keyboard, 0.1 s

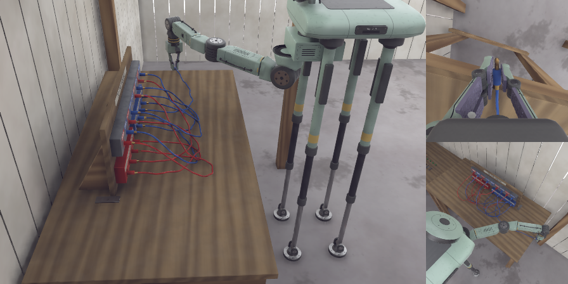R -202 931 2141, -1 100 5, 94 0 34, 12. Base. Camera 938, 1 56 83, 100 -1 0

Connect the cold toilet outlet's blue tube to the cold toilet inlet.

> d1 r9 s2 x11
